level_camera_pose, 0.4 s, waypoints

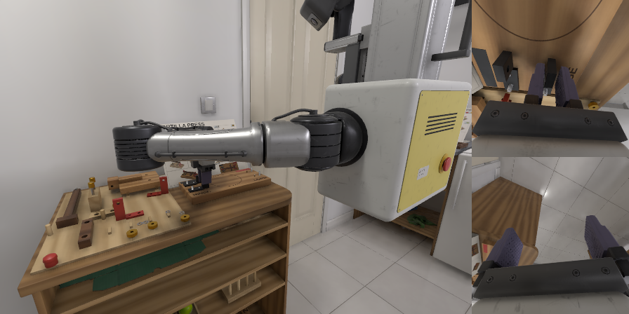R 510 98 1048, 0 100 0, 91 0 -41, 94. L -127 298 780, 0 100 0, 50 0 -87, 20. Base. Camera 367, -1 26 97, 100 2 0
R627525512500600500591500459094 L468574445500600500550500413020 B500500500

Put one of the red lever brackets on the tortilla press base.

R627524512500600500591500459094 L461564440500600500550500413020
